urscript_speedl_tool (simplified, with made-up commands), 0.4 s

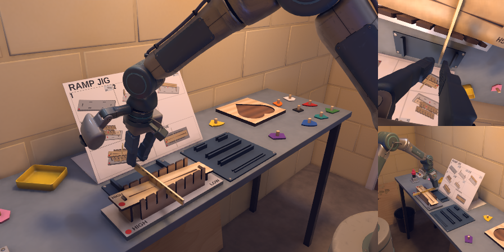R -146 422 692, -20 97 17, -74 -3 -68, 16. Camera 505, 1 42 91, 100 -1 0

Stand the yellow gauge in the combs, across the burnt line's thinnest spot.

speedl(in_tool([-0.004, -0.005, -0.157, -0.06, -0.05, 0.01]), a=5)
rq_move(89)
